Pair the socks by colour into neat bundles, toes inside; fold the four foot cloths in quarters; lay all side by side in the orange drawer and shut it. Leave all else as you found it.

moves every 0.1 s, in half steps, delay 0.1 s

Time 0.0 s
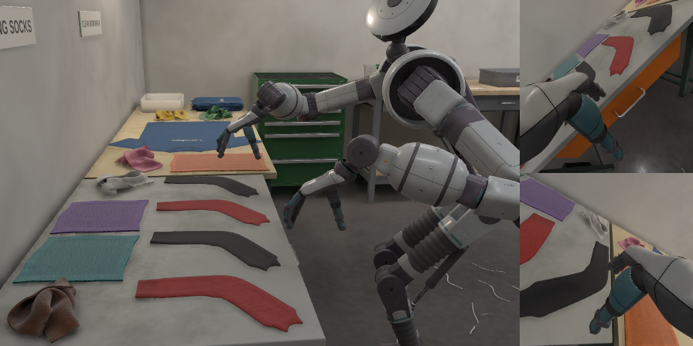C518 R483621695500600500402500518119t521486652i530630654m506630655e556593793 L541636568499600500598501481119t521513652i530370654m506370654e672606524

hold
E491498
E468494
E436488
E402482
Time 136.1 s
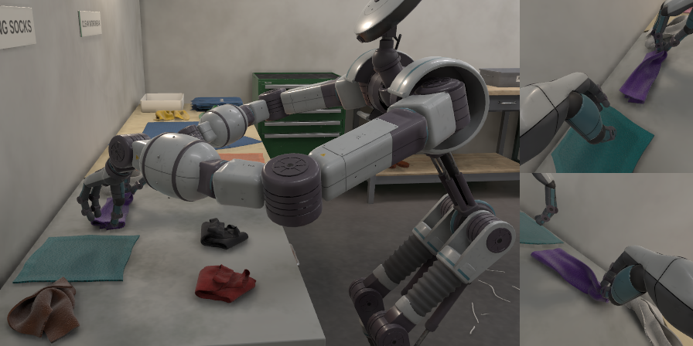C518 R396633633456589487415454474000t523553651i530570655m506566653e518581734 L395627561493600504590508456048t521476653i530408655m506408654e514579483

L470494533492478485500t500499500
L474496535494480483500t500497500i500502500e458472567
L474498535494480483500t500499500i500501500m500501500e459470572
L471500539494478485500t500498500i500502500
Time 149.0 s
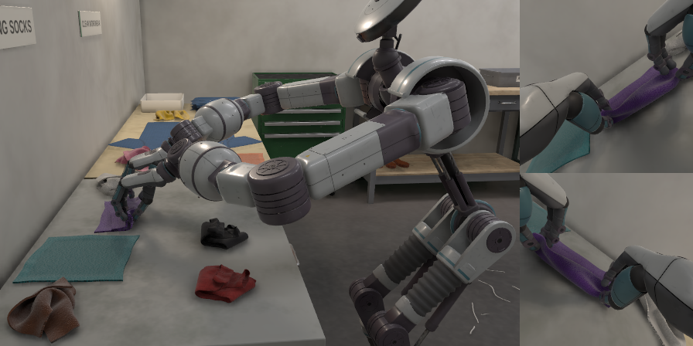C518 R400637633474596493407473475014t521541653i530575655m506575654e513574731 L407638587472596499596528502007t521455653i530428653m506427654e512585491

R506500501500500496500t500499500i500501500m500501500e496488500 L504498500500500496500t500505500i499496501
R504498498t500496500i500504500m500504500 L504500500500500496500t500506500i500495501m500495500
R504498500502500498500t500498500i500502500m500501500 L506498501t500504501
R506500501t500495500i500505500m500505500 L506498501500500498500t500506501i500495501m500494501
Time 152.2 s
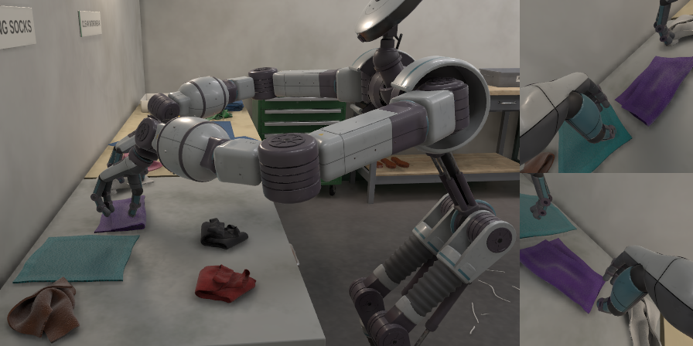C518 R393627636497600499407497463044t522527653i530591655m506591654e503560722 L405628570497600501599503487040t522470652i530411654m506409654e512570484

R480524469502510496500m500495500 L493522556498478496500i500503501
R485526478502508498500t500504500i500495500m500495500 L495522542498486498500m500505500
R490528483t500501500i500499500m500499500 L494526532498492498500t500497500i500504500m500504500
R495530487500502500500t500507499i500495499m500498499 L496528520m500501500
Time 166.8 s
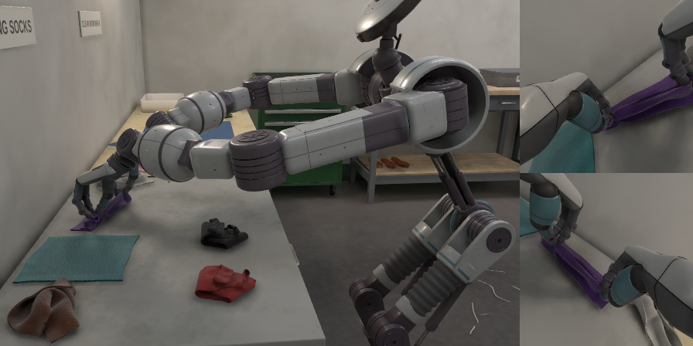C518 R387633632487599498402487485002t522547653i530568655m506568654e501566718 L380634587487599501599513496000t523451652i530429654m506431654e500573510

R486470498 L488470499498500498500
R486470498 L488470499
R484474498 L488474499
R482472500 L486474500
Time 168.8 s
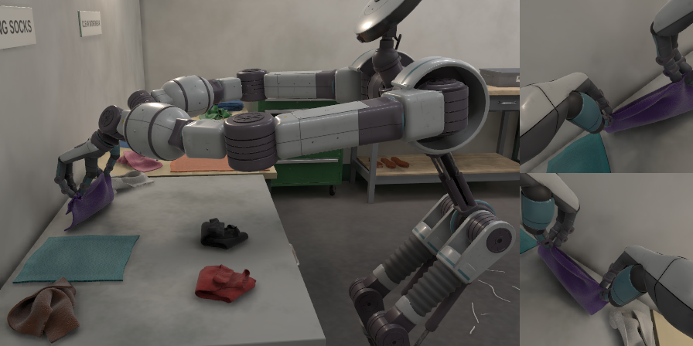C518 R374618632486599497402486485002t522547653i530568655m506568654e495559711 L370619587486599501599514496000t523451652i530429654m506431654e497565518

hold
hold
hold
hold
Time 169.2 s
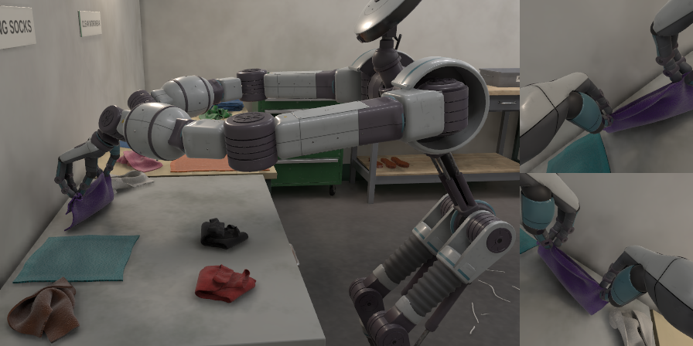C518 R374618632486599497402486485002t522547653i530568655m506568654e495559711 L370619587486599501599514496000t523451652i530429654m506431654e497565518

hold
hold
R502514500 L500512500
R502526500 L502526500
R504534500 L502534500e502510500
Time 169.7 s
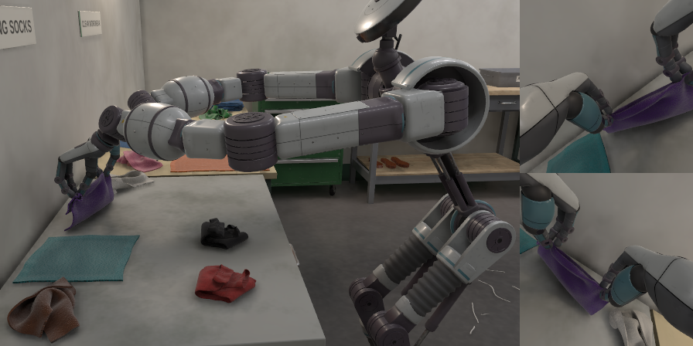C518 R374620632486599498402486484002t522547653i530568655m506568654e496560711 L370621587486599501599514496000t523451652i530429654m506431654e497567518

R506530501 L502530500
R508526501 L506526501
R510526501 L510526501
R514524500 L510522499
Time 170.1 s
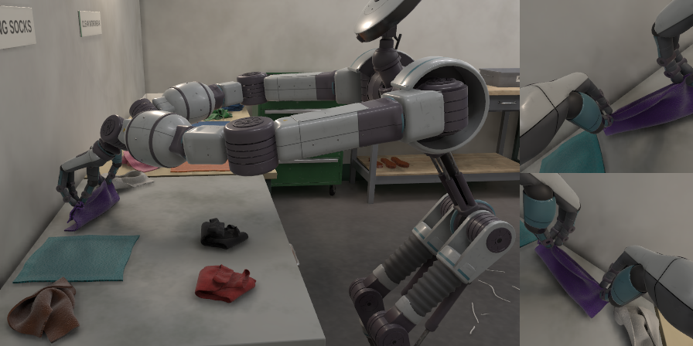C518 R375626632486599498402486485002t522547653i530568655m506568654e496563712 L371627587486599501599514496000t523451652i530429654m506431654e497569517

R518524500 L512522499
R522522501 L516522498
R524522501e508502513 L518520498
R524520501 L520518500
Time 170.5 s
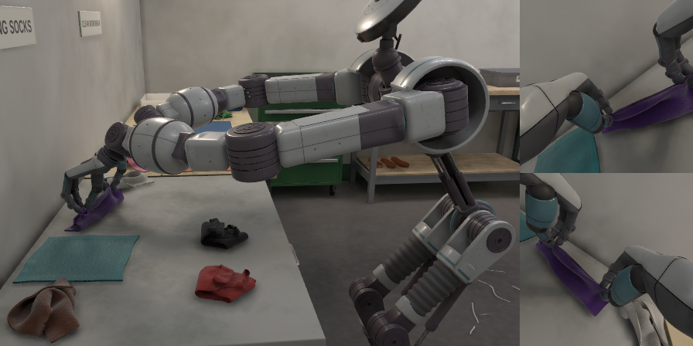C518 R379631632486599497402486485002t522547653i530568655m506568654e498565714 L374632587486599500599514496000t523451652i530429654m506431654e499572514

R522518501 L520518500
R524522501500500500500 L520518498
R524518501500500502500 L518516498500500502500
R526516501500500504500 L520516500500500504500
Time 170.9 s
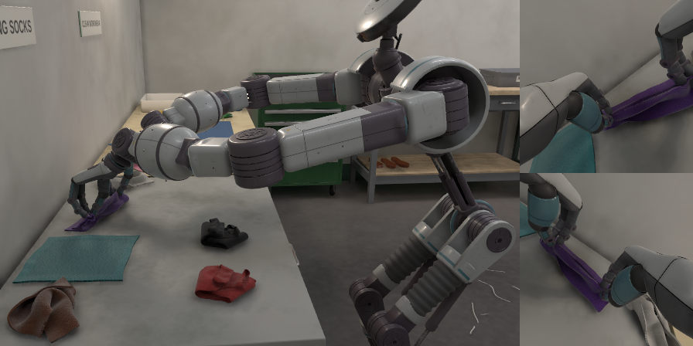C518 R384636632486599497402486485002t522547653i530568655m506568654e501567717 L378636587486599501599514496000t523451652i530429654m506431654e500574511

R524516503499500506500 L522516501502500504500e509506477
R516512502 L514510500
hold
L500502500500500500500
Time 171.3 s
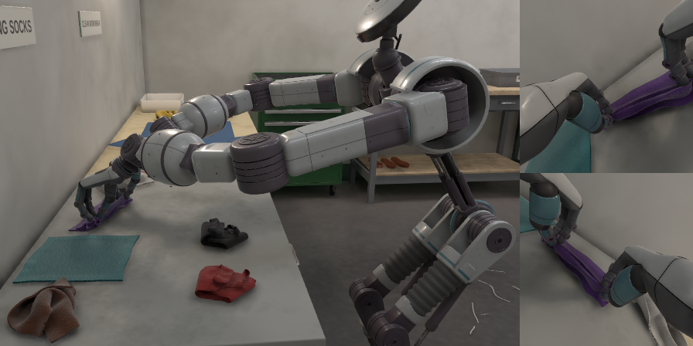C518 R389638632483598497403482485002t522547653i530568655m506568654e503569720 L381638587483599501598517496000t523451652i530429654m506431654e501575508

hold
hold
R500500500500500498500t501514495i499489496 L500500498498500498500
R502500500500500496500t500510497i499492497m500498499 L500502498498500496500t499493498i499507498m500502499
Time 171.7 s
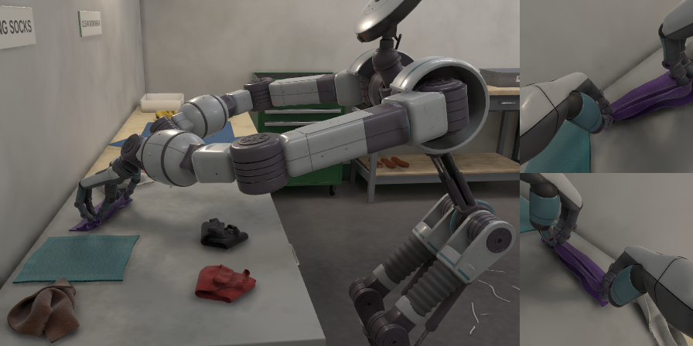C518 R388638632483599497403483485002t522547653i530568655m506568654e503569720 L381638587483599501598517496000t523451652i530429654m506431654e501575508

R502500502503500494500t499502499i499499499m500502500 L502502498501500494500t499501500i499501500m500498500
R502500502503500494500t499499500i500502499 L502502498501500494500t498505500i499499500m500497500
R502498500501500494500t499495500i500505499m500506500 L502500498498500496500t498508501i500495500m500493501
R504500500501500494500t499497500i500502499m500503500 L502502500498500496500t498505501i500498500m500497501
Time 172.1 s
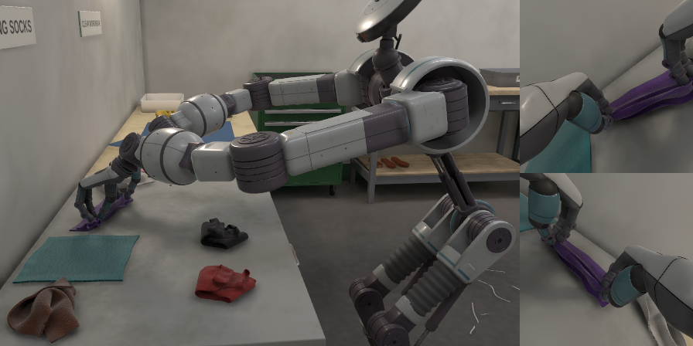C518 R389638632487599498402487485005t522545653i530571655m506571654e502568719 L382638587487599501599513496005t522454653i530428655m506429654e501574509

Rt499494500i500505500m500505500 L502500500499500494500t499506500i500495500m500496500
R502500500500500496500t500498500i500503500m500502500 L502500500t500502500m500499500
R502500498500500496500t500495500i500505500m500505500 L504500500500500496500t500504500i500493500m500496500
R504500498500500496500t500498500i500502500m500502500 L504502498500500496500t500501500i500496500m500498500
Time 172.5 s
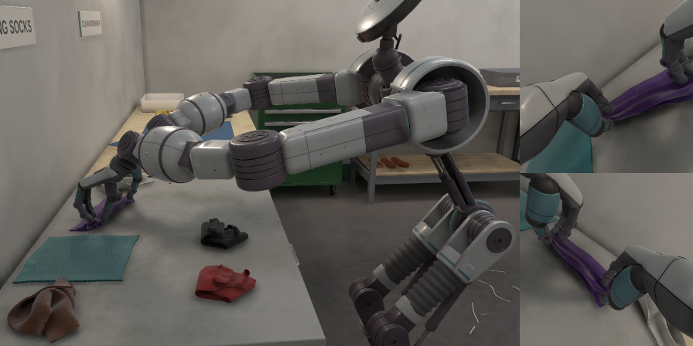C518 R390638633490600498402490485015t521540653i530576654m506576654e501567719 L383638587490599500599510496016t521460653i530423654m506425654e501574509

R504500500500500496500t500495500i500504500m500505500 L502500498500500496500t500504500i500494500m500495500
Rt500498500i500502500m500502500 L502500500t500502500i500498500m500498500
R502500500500500498500t500495500i500505500m500505500 L502498500500500498500t500505500i500497500m500495500
R504500500500500496500t500498500i500502500m500502500 L504500500500500496500t500502500i500501500m500498500
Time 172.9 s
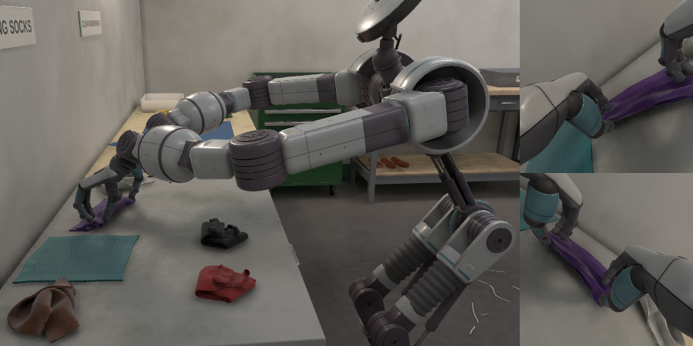C518 R391638633492600499402492485023t521536653i530579654m506580654e501567719 L383638587492600501600508496024t521464653i530418654m506420655e501574509

R504500500t500495500i500505500m500505500 Lt500505500i500497500m500495500
R502500500t501498500i500502500m500502500 L504500500t501502500i500499500m500498500
R504500500500500498500t501495500i500505500m500504500e498492500 L504500500498500498500t501505500i500496500m500496500
R504500500t500498500i500502500m500502500 Lt500501500i500499500m500499500
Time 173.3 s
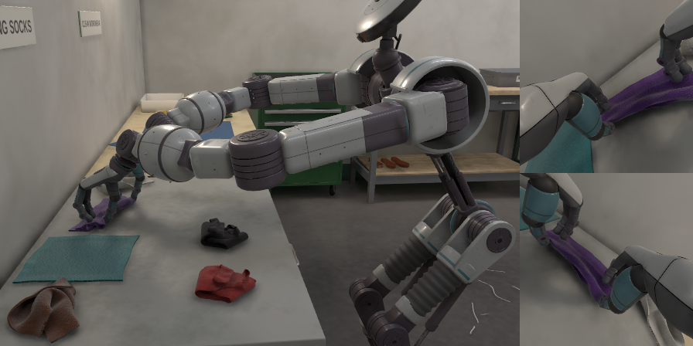C518 R391638633494600499401494485031t521532653i530584654m506584654e501566719 L384638587494600501600506496031t521468653i530416654m506416654e500573510

R504500500t500496500i500504500m500504500 L502500500t500504500i500496500m500496500
R504498500t500498500i500502500m500502500 L504498498t500501500i500499500m500499500
R504490500t500496500i500503500m500503500 L504490500t500504500i500496500m500496500
R504478500t500498500 L504478500t500501500i500499500m500499500
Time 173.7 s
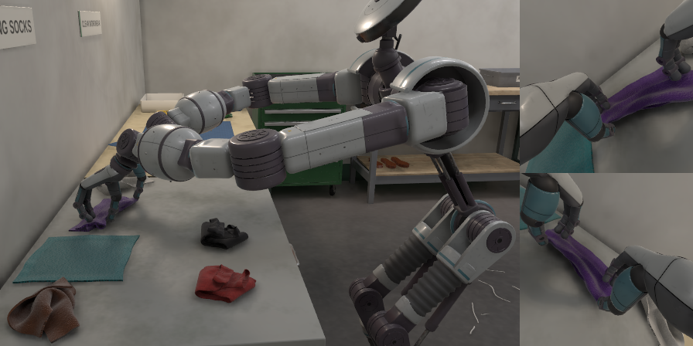C518 R392638633495600499401495485039t521529653i530588654m506588654e501565719 L385638587495600500600505496037t521471653i530413654m506413654e501573509

R504468500t500497500i500503500m500503500 L504466500t500504500i500497500m500496500
R504462500 L504460500t500502500i500499500m500499500e499474492
R502466500t500498500m500502500 L504464500t500503500i500497500m500497500
R500472502500498498500t500498500i500502500m500502500 L504474498i500499500m500499500
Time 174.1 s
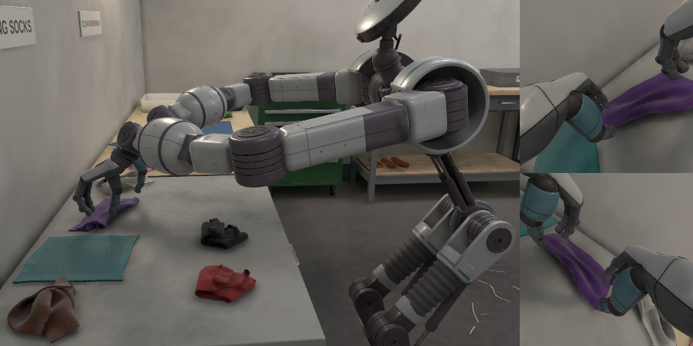C518 R393631633495600499401494485045t521526653i530591654m506591654e502563720 L386631587494600500600506496043t521474653i530410654m506410655e500569507

R500478502500494498500 L505482491500504498500t500502500i500498500m500498500
R498480504500490500500t500498500 L506482481500510498500
R500484504500486498500 L508482471500514498500
R500484504500482498500e503484506 L509484463500516498500t500502500i500499500m500499500
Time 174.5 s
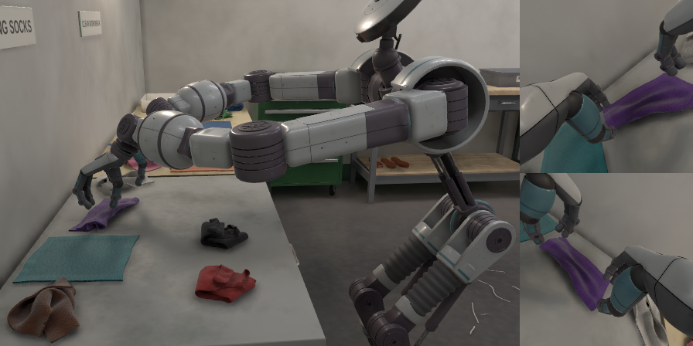C518 R393626634495600499402495479048t521524653i530592654m506592654e502561722 L387627584495600500600505491047t521476653i530408655m506408655e502567503

R499486506500476498500 L510486455500520498500
R497486510500474498500 L510488449500524496500
R499490510500472496500 L511490443500528496500e522492452
R497492510500468496500i500501500m500501500 L512492437500530496500i500499500m500499500
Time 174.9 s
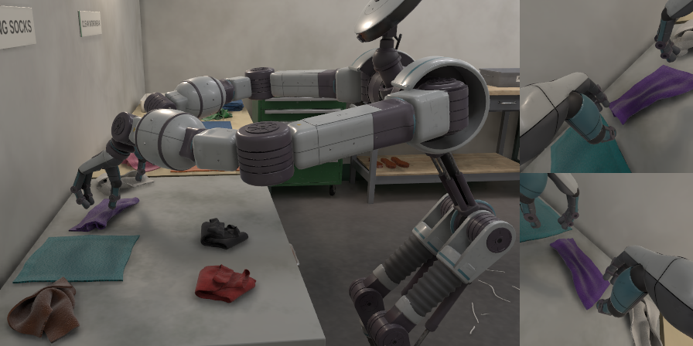C518 R393623635497600499408497462049t521524653i530592654m506592654e503558723 L389624574497600500597503475049t521477653i530407655m506407655e506566493

R497494512500464496500 L512494431500532496500
R499496512500466496500 L514498433501532494500
R499498506500478498500 L507500457500520496500
L502500484500508498500
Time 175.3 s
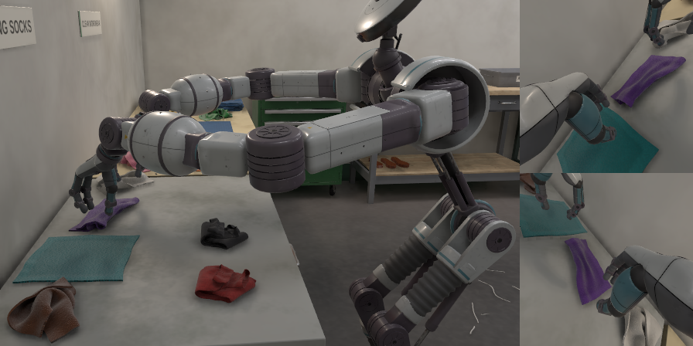C518 R393622637500600500419500441050t521523653i530593654m506593654e503560723 L392622560500600500589501454050t521477653i530407655m506407655e511567485

R500502502
L500498502
hold
hold
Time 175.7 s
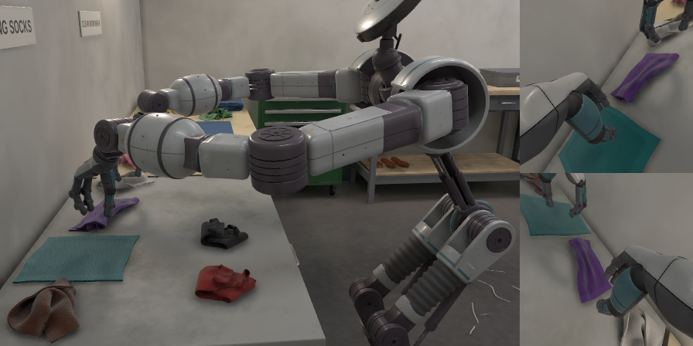C518 R393622638500600499420500440050t521523653i530593654m506593654e503560723 L392622560500600500588500453050t521477653i530407655m506407655e511567485

hold
R500502498 L498500498
hold
hold
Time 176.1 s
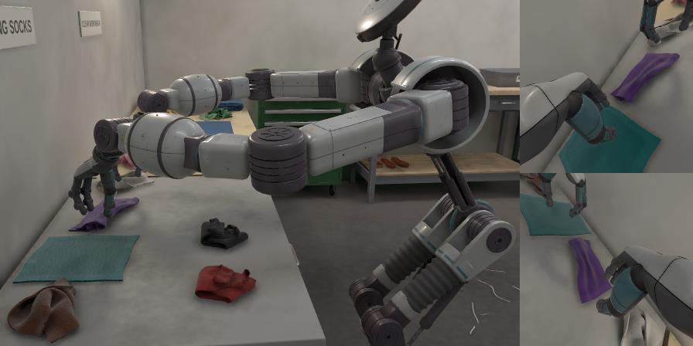C518 R393622637500600500420500440050t521523653i530593654m506593654e503560722 L392622559500600500588500453050t521477653i530407655m506407655e511567485

hold
B504500500
B517500500
R496502500 B532500500
B542500500
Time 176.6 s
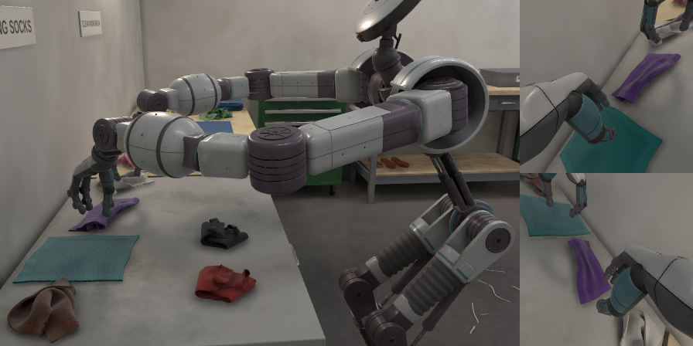C518 R390621637499600499420499440050t521523653i530593654m506593654e497560722 L389621559499600500588501453050t521477653i530407655m506407655e504567484

B542500500
B533500501
B516500500
L514484502
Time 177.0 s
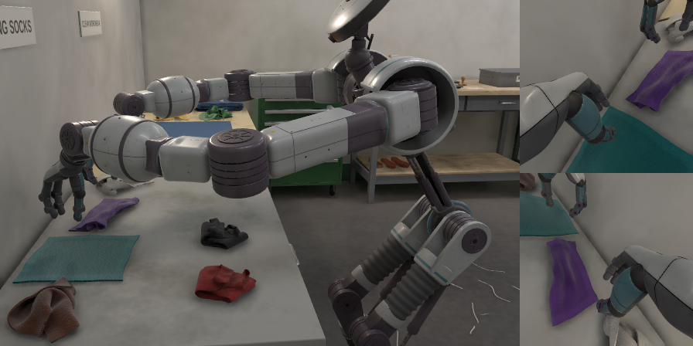C518 R370624634501600500420501440050t521523653i530593654m506593654e482560719 L370624556501600501588499453050t521477653i530407655m506406655e490567483

hold
hold
hold
hold
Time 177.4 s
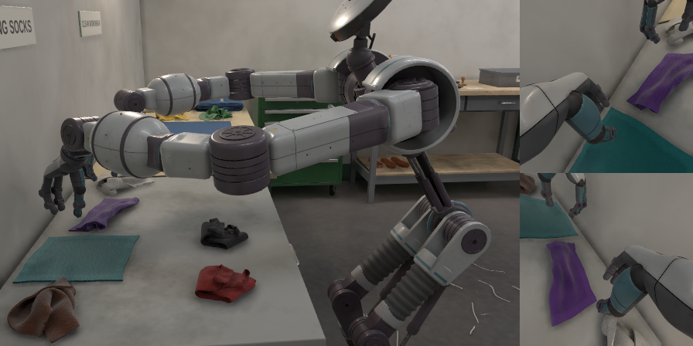C518 R374621635500600499420499440050t521523653i530593654m506593654e483560720 L373621557500600500588500453050t521477653i530407655m506406655e491567483

hold
hold
hold
hold
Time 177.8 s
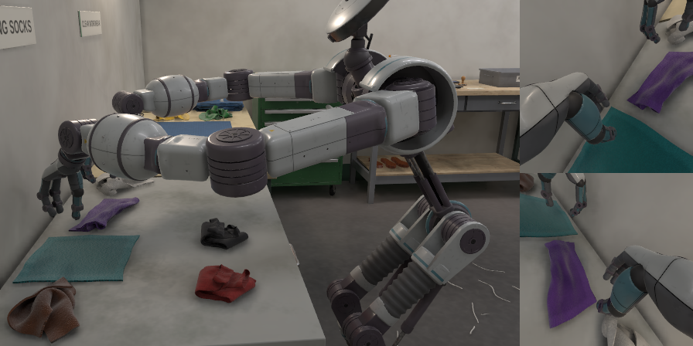C518 R373622635500600500420500440050t521523653i530593654m506593654e483560720 L372622557500600500588500453050t521477653i530407655m506406655e491567483

L498506518500516500500i500501500m500501500
L496510536500532500500t500499500
L497510544500536500500
L499510544500536500500i500501500m500501500
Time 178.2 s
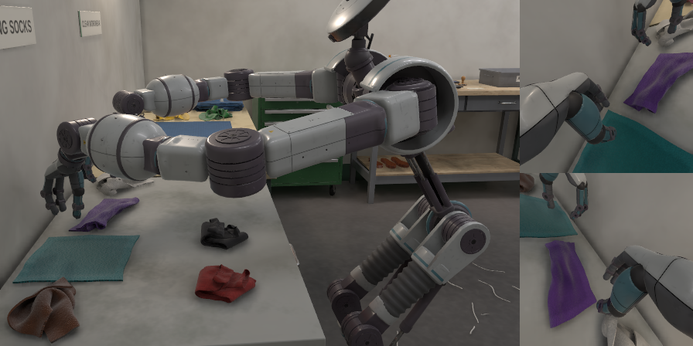C518 R372622635500600500420500440050t521523653i530593654m506593654e483560720 L372623562500600500580500440049t521477653i530407655m506407655e488569488

L499510540500536500500
L499512538500534500500t500499500i500501500
L498512536500534500500
L498516534500532500500m500501500e480506548
